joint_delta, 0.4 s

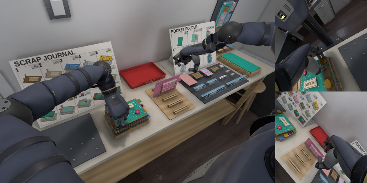R joints -23 113 31 125 92 -49 31, 470 -274 219, 0 0 -100, 94 35 0, 23, tips 16 20 107, 17 74 107, 6 44 74, -10 40 66, -22 39 59. L joints 93 24 -103 85 127 -93 -115, 440 85 80, 0 -1 -100, 99 12 0, 32, tips 15 -23 124, 24 -70 126, 6 -70 125, -10 -40 66, -21 -40 59. Torso joints 607. Base. Camera 106 206 598, 61 -39 -69, -50 -86 6

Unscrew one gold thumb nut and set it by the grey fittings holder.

R502499500500501499499499t500500500i500500500m500500500r500500500l500500500 L547392442522377372133499t500500500r500500500l500500500 T499 B500500500
